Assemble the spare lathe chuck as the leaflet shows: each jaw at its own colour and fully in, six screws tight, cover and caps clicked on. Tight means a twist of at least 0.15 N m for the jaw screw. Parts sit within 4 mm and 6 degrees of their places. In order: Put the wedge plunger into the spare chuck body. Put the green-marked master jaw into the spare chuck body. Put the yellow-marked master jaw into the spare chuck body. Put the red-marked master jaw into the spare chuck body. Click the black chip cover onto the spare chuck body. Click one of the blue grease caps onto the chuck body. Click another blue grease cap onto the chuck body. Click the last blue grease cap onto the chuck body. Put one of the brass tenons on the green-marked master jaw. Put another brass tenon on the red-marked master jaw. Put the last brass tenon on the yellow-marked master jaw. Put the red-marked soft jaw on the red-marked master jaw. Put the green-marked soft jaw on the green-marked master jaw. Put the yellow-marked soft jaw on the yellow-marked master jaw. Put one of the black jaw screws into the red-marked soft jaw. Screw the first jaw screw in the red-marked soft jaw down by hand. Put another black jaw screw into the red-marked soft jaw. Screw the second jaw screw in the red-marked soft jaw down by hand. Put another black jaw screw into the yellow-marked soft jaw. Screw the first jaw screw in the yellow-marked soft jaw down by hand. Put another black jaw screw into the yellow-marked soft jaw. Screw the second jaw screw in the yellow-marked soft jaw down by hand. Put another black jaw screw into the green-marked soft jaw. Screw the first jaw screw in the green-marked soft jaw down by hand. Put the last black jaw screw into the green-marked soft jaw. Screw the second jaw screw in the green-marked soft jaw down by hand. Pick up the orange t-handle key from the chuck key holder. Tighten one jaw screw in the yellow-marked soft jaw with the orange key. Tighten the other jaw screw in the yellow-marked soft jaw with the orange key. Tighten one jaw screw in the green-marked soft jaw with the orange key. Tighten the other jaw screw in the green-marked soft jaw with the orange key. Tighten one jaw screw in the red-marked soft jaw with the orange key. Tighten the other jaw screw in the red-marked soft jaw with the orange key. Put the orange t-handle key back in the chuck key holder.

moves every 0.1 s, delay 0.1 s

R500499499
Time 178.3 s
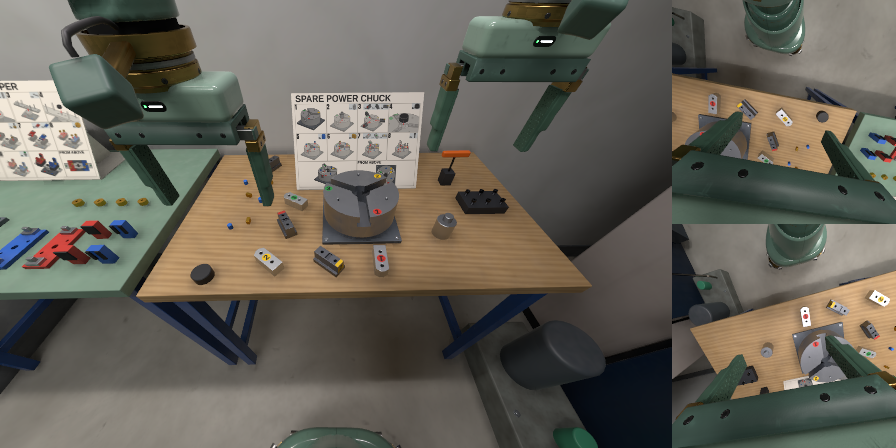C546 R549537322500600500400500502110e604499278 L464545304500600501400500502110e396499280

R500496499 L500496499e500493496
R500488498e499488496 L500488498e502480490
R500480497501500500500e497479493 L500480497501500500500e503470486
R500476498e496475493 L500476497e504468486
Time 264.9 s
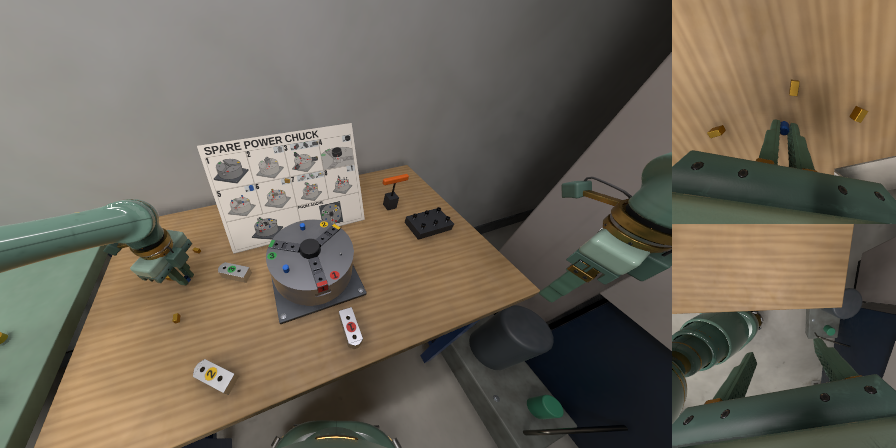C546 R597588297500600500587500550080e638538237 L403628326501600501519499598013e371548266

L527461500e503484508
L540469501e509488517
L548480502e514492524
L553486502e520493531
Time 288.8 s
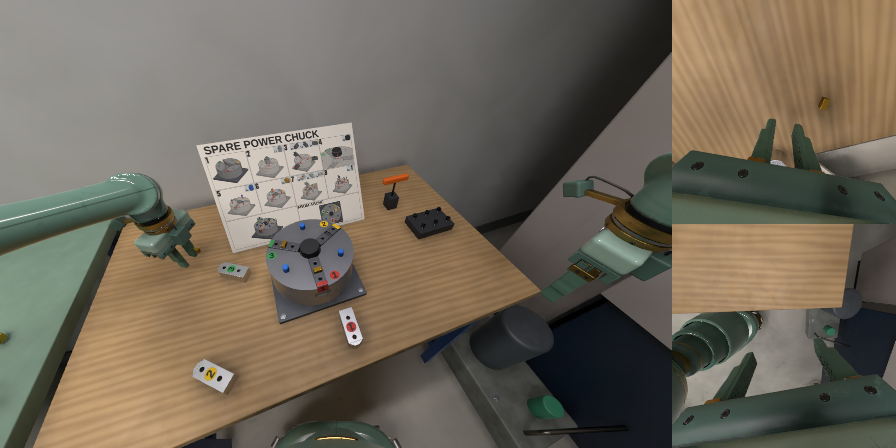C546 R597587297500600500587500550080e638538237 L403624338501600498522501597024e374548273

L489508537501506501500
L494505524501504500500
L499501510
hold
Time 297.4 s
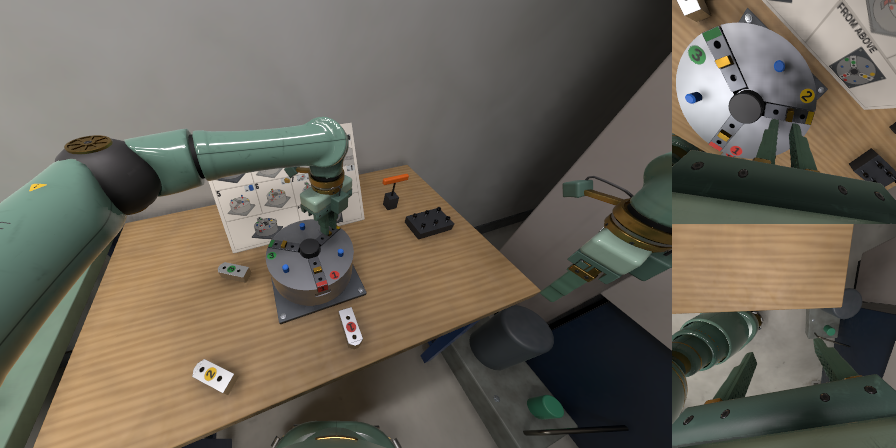C546 R597587297500600500587500550080e638538237 L496601340500600500569500572017e432540308

L513502448499517500500
L513504447499517500500
L513505448499517500500
L513509449499517500500
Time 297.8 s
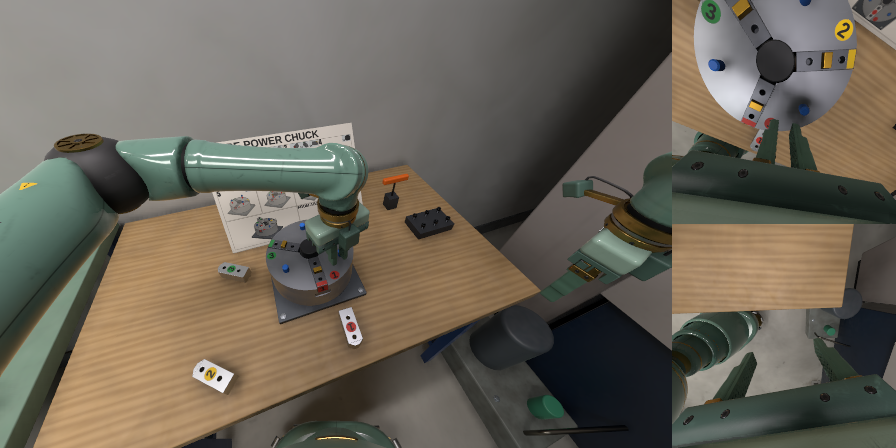C546 R597587297500600500587500550080e638538237 L502602318500600501585500553019e430539308

L513516450499516500500
L511526458499514500500
L508537467499511500500
L505539479500506500500
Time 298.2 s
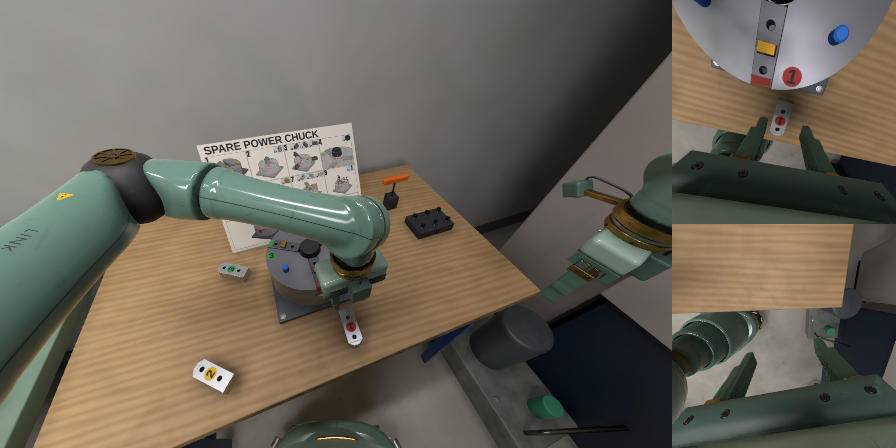C546 R597587297500600500587500550080e638538237 L507611299500600500595500532046e435544308

L502534489500503500500
L501523496
L500509499
hold
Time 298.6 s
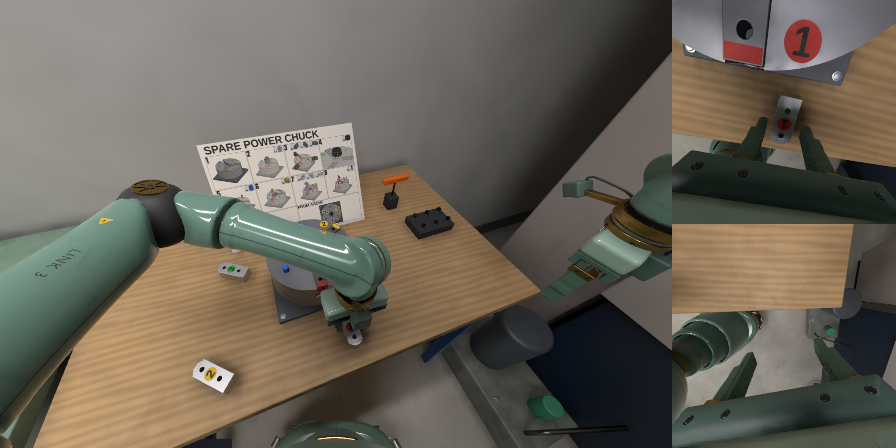C546 R597587297500600500587500550080e638538237 L508624295499600500596501528046e438555307

hold
L500501500
L501508500500500499500
L502514500
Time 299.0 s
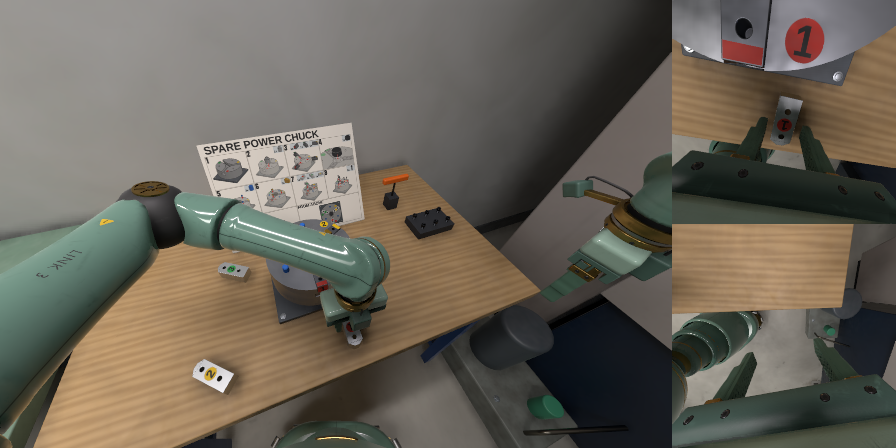C546 R597587297500600500587500550080e638538237 L508624295500600500596500528046e438555306

L501517500
L500515499
L500509499
hold
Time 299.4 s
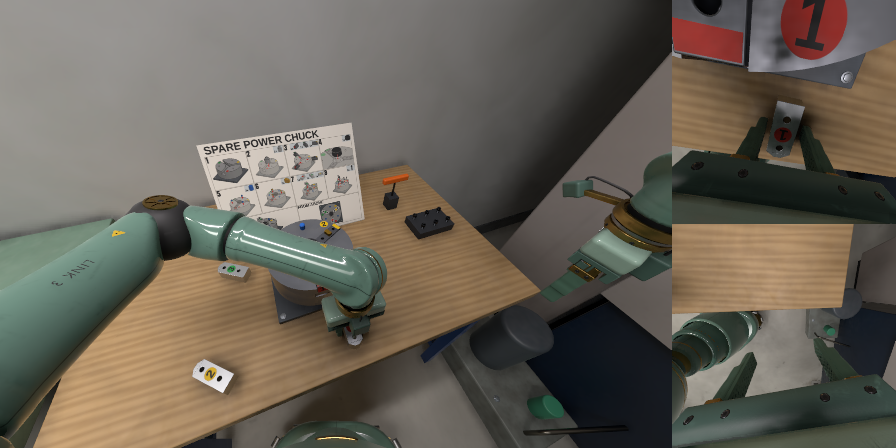C546 R597587297500600500587500550080e638538237 L508631295500600500596500528046e438560305

hold
L499499500501501500474
hold
L500500500500500500500
